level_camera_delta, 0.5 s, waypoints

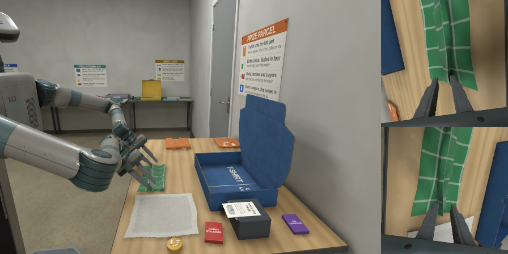R -183 510 881, 63 77 9, 76 -64 10, 27. L -210 510 1113, 63 77 9, -76 64 -11, 28. Base. Camera 1302, 0 26 97, 100 -1 0

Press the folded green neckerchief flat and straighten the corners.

R454471494498500517503 L454472494498500517503 B500500500
